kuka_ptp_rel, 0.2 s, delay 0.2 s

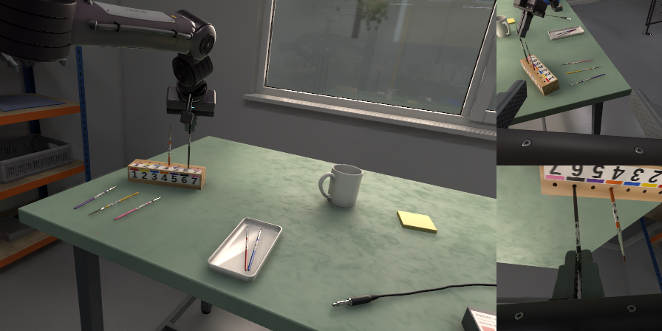R joints 26 68 -23 83 -61 7 49, 566 -404 164, 49 42 -77, -64 77 1, 4. L joints 49 54 -56 109 -50 33 -142, 427 15 275, -13 -93 -33, -97 19 -13, 110. Torso joints 806. Camera -103 -964 380, 82 46 -34, 52 -85 9

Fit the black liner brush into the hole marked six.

R: PTP_REL {A1 -0.18, A2 0.01, A3 0.00, A4 -0.02, A5 0.17, A6 0.05, A7 -0.07}
R: GRIP(0.0)
